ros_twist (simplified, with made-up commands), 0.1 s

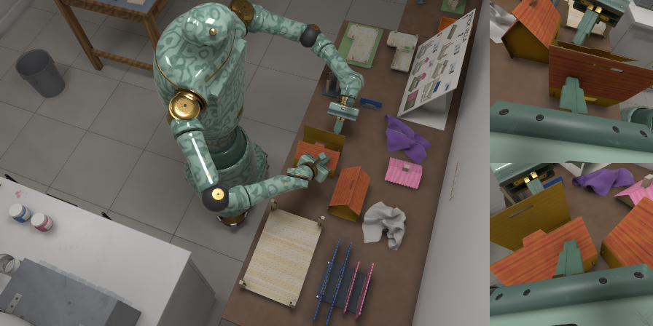R 558 -107 112, 29 79 -54, 94 -35 -1, 0. L 559 4 112, 0 -85 -53, -100 0 0, 0. Base. Camera 678 -882 1510, -25 41 -88, 92 38 -9

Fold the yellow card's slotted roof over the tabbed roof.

right_twist: {linear: {x: 0.000, y: 0.000, z: 0.000}, angular: {x: 0.00, y: 0.00, z: 0.00}}
right_gripper: {position: 0.000}
left_twist: {linear: {x: 0.003, y: -0.066, z: 0.003}, angular: {x: 0.00, y: 0.00, z: 0.00}}
left_gripper: {position: 0.000}
cmd_vel: {linear: {x: 0.000, y: 0.000}, angular: {z: 0.00}}
